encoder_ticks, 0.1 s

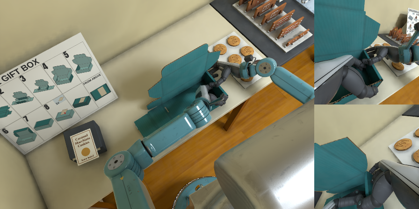R joints 15 40 -17 99 84 -45 50, 494 -174 49, 0 97 -26, 90 -12 -43, 41, tips 14 9 117, 15 85 118, 6 44 74. L joints 57 7 -82 99 23 -60 110, 409 -173 41, -19 -69 -70, -97 2 24, 75, tips 19 -16 124, 20 -103 125, 0 -108 125. Torso joints 293. Base. Camera 130 179 900, 39 -14 -91, -47 -88 -6
2214,2499,1856,3174,3009,1541,2618,41,14,9,117,15,85,118,6,44,74,2692,2131,1118,3171,2306,1368,3302,75,19,-16,124,20,-103,125,0,-108,125,293,0,0,2048

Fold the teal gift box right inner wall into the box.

2212,2494,1857,3162,3019,1543,2595,38,9,11,117,15,84,118,6,44,74,2694,2126,1118,3156,2320,1376,3294,73,20,-19,124,21,-104,125,-3,-110,125,293,0,0,2048
